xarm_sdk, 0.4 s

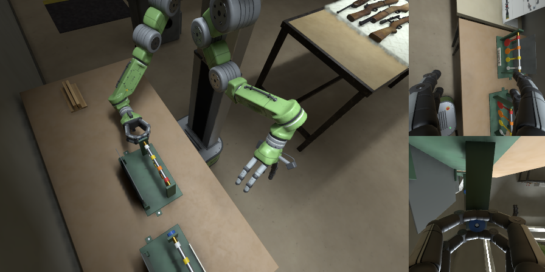R 432 167 128, 8 100 0, -99 8 -7, 0, tips 19 -4 130, 18 3 131, -18 6 130, -18 -3 130. L 217 589 261, 43 27 -86, 90 -13 41, 126, tips 18 74 147, 18 -74 147, -18 -74 147, -18 74 147. Base. Camera 574 616 948, -39 -33 -86, -78 61 12
right.set_servo_cartesian([432.1, 166.7, 128.0, -89.7, 86.0, -4.1])
right.set_gripper_position(0)
right.move_thumb(18.8, -4.3, 130.4)
right.move_index(18.4, 3.3, 130.8)
right.move_middle(-18.4, 6.0, 130.4)
right.move_ring(-18.4, -3.1, 130.2)
left.set_servo_cartesian([217.0, 588.6, 260.6, 154.3, -17.5, 90.0])
left.set_gripper_position(850)
left.move_thumb(18.4, 74.0, 146.6)
left.move_index(18.4, -74.1, 146.5)
left.move_middle(-18.4, -74.1, 146.5)
left.move_ring(-18.4, 74.1, 146.5)
base.move(0.0, 0.0, 0.0)

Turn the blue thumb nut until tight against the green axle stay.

right.set_servo_cartesian([433.7, 167.0, 126.1, -91.5, 85.9, -5.9])
right.set_gripper_position(123)
right.move_thumb(18.8, -16.8, 131.9)
right.move_index(18.4, 18.1, 130.4)
right.move_middle(-18.4, 18.0, 130.6)
right.move_ring(-18.4, -17.9, 130.4)
left.set_servo_cartesian([218.3, 589.2, 260.0, 154.3, -17.6, 90.0])
base.move(0.0, 0.1, 0.0)
